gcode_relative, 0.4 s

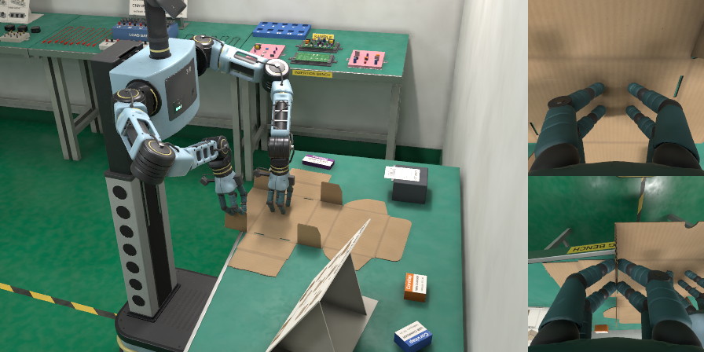R 353 -154 79, 29 0 -96, 1 100 0, 0, tips 19 -6 131, 19 8 131, -19 8 131, -19 -6 131. L 441 -2 18, 0 0 -100, 1 100 0, 30, tips 19 23 131, 19 -23 131, -19 -23 131, -19 23 131. Base. Camera 1017 -1606 1193, -31 79 -53, 94 35 -2

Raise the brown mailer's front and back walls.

T1 G91 G1 X24.7 Y-0.2 Z11.2 A-0.3 B-0.2 C0.1 S0.0
T1 M100 (middle) 0.0 1.1 0.5
T1 M100 (ring) 0.0 -1.7 0.8
T2 G91 G1 X0.0 Y0.0 Z0.0 A0.0 B0.0 C0.0 S33.2
